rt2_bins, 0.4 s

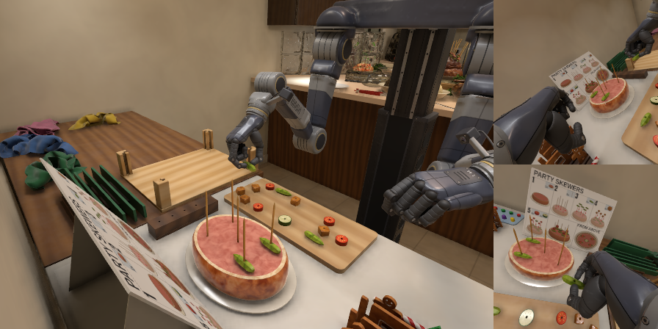R 510 -150 166, 7 30 -95, 98 -22 0, 4, tips 18 32 107, 18 58 108, 6 44 68, -10 41 61, -22 40 55. L 495 209 193, 27 -39 -88, -78 45 -44, 13, tips 17 -27 106, 17 -66 108, 7 -44 74, -10 -40 66, -21 -39 60. Base. Camera 965 328 489, -62 -66 -43, -73 68 1

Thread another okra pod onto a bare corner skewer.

0 199 139 154 129 128 158 252 128 128 128 128 128 128 128 128 128 128 128 128 128 128 128 128 128 128 128 128 128 222 128 128 128 128 128 128 128 128 128 128 128 128 128 128 128 128 128 128
